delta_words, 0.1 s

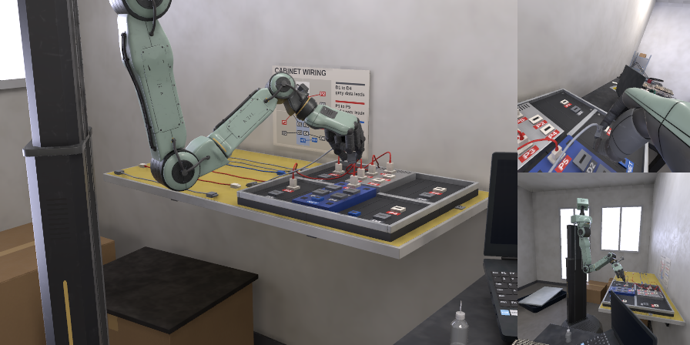R 238 370 1651, 32 91 26, 86 -17 -48, 10, tips 19 36 149, 21 75 150, 9 54 76, -13 52 68. Base. Camera 531, -1 24 97, 100 2 0

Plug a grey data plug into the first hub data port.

R left 18 down 14 away 21 tipaway 7 cw 6 close 10t501509498i501491498m500500500r500500500 B500500500
